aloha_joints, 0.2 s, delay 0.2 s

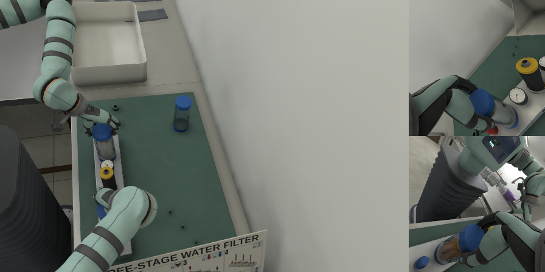R joints 69 66 -71 99 151 -89 -58, 403 -196 184, 0 1 -100, -54 84 1, 56, tips 13 5 105, 18 74 106, 3 73 105. L joints 89 45 -90 127 77 -98 136, 402 53 184, -1 -1 -100, -100 4 1, 56, tips 13 -4 105, 18 -73 105, 3 -73 105. Torso joints 337. Base. Camera 462 -525 985, 25 53 -81, 96 -24 14
[1.561, 0.789, -1.564, 2.219, 1.352, -1.709, 2.378, 0.70, 0.013, -0.004, 0.105, 0.018, -0.073, 0.105, 0.003, -0.073, 0.105, 1.212, 1.157, -1.234, 1.722, 2.637, -1.546, -1.020, 0.69, 0.013, 0.005, 0.105, 0.018, 0.074, 0.106, 0.003, 0.073, 0.105, 0.337, 0.000, 0.000, 0.000]

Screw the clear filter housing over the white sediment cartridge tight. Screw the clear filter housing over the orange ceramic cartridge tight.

[1.675, 0.654, -1.645, 2.131, 1.623, -1.935, 2.868, 0.48, 0.013, -0.011, 0.105, 0.017, -0.067, 0.105, 0.003, -0.069, 0.105, 1.283, 1.039, -1.287, 1.610, 2.762, -1.853, -1.180, 0.66, 0.012, 0.008, 0.105, 0.018, 0.073, 0.105, 0.003, 0.072, 0.105, 0.339, 0.000, 0.000, 0.000]
